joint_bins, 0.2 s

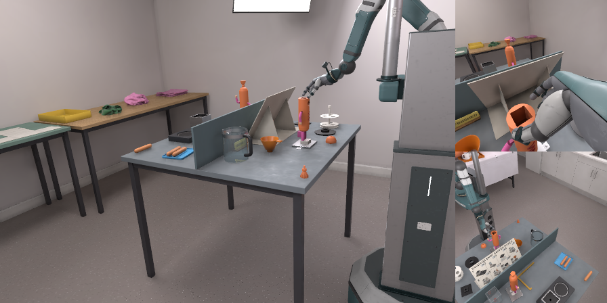R joints -75 34 127 -37 58, 166 553 267, -38 59 -71, 84 54 0, 42, tips 15 7 124, 15 86 125, 6 44 74. Torso joints 785. Base. Camera -1506 127 536, 84 46 -31, 46 -89 -7

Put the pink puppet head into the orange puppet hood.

129 123 130 131 128 112 128 128 128 128 128 128 128 128 128 128 128 128 128
